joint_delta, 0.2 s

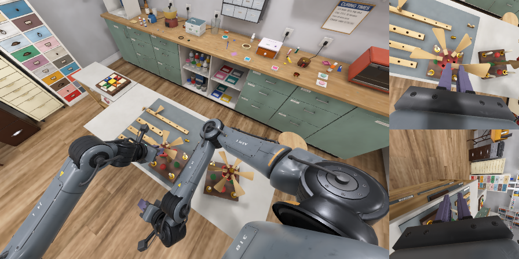R joints 61 10 -106 115 -27 -88 -150, 367 107 216, 76 27 -59, 55 23 80, 19. L joints 73 17 -74 94 -72 -11 -93, 483 -83 307, 9 -49 -87, -95 -30 7, 17. Torso joints 589. Base. Camera 209 -47 867, 37 -35 -86, -69 -72 0

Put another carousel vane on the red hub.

R501500500500500500500500 L504478477494506475473484 B500500500
